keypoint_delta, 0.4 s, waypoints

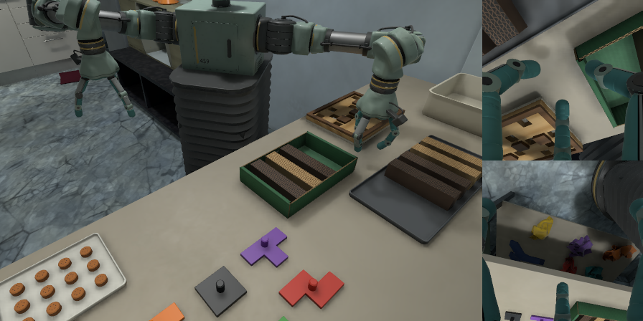R -368 392 760, 0 100 0, 87 0 49, 142, tips 0 -82 146, 71 41 146, -71 41 147. L 329 451 661, 0 100 0, -77 0 -64, 55, tips 0 36 147, 31 -18 147, -31 -18 146. Base. Camera 1364, 0 61 79, 100 1 0

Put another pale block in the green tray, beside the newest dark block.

R500500500t500500500i500500500m500500500 L654500512498501497505500502t500500500i500500500m500500500 B500500500
